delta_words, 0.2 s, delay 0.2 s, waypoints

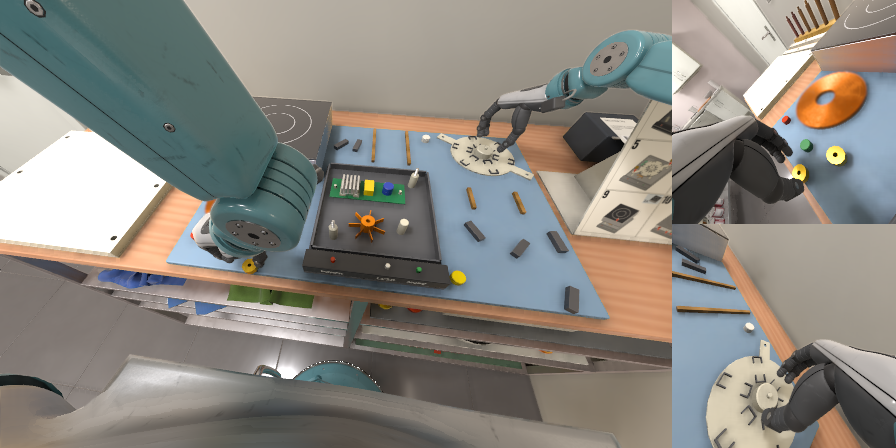R 381 327 481, 0 100 0, -28 0 96, 49, tips 15 15 124, 24 78 126, 6 79 125. L -150 331 165, 0 100 0, 96 0 -29, 35, tips 15 -22 125, 24 -72 126, 7 -72 125. Base. Camera 389, 0 82 57, 100 0 0

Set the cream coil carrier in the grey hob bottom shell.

R left 1 down 20 away 1 tipaway 0 open 1t500500500i500499500m500500500 L right 1 away 1 open 1t500500500i500500500m500500500 B500500500
